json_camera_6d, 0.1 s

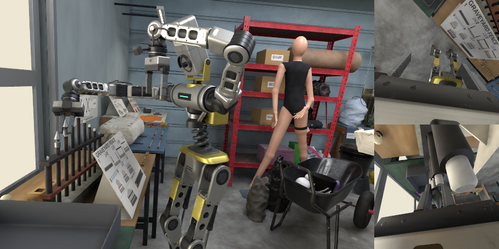R -482 23 926, 6 91 -41, 98 3 21, 21. L -115 -120 849, -7 98 17, -55 -18 82, 110. Base. Camera 541, 7 -98 -17
{"right": {"position": [-0.482, 0.023, 0.926], "rotation": [-0.206, 0.418, 0.885, 0.977, 0.028, 0.214], "gripper": 0.021}, "left": {"position": [-0.115, -0.120, 0.849], "rotation": [-0.834, 0.037, -0.551, -0.548, -0.182, 0.817], "gripper": 0.110}, "base": [0.000, 0.000, 0.000]}

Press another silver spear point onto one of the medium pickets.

{"right": {"position": [-0.483, 0.030, 0.927], "rotation": [-0.205, 0.418, 0.885, 0.977, 0.028, 0.213], "gripper": 0.000}, "left": {"position": [-0.115, -0.120, 0.849], "rotation": [-0.834, 0.037, -0.551, -0.548, -0.182, 0.817], "gripper": 0.110}, "base": [0.000, 0.000, 0.000]}
